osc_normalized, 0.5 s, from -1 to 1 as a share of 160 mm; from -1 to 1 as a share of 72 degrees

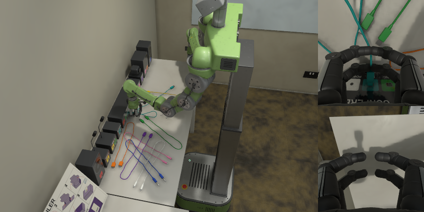R 232 -600 924, 0 0 -100, -1 100 0, 14, tips 18 -15 131, 18 15 130, -18 15 130, -18 -15 131. L 502 18 885, -10 -1 -99, 0 100 -1, 0, tips 18 4 131, 18 -5 131, -18 -7 130, -18 8 129. Base. Camera -8 1261 2249, 20 -69 -70, -97 -24 -4

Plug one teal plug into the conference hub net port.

[0.000, 0.000, 0.000, 0.000, 0.000, 0.000, 0.78, 0.000, 0.000, 0.000, 0.000, 0.000, 0.000, 0.000, 0.000, 0.000, 0.000, 0.000, 0.000, 0.055, -0.001, 0.012, 0.000, 0.000, 0.000, 0.99, 0.000, 0.000, 0.000, 0.000, 0.000, 0.000, 0.000, 0.000, 0.000, 0.000, 0.000, 0.000, 0.000, 0.000, 0.000]
